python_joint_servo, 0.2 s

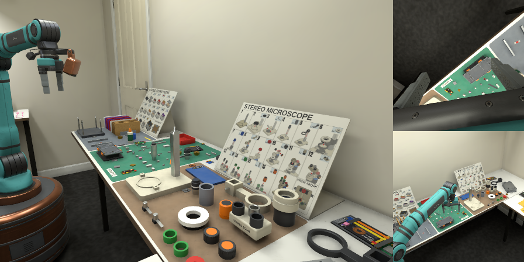R joints 38 1 84 0 95 -38, 537 -371 1098, 0 0 -100, 0 100 0, 110. Base. Camera 1046 -1448 1182, 7 97 -24, 100 -7 0
arm.servo_j([0.663, 0.024, 1.463, 0.002, 1.653, -0.664])
arm.gripper.move(0.110)
base.move(0.000, 0.000, 0.000)

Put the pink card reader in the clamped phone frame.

base.move(-0.002, -0.029, 0.041)
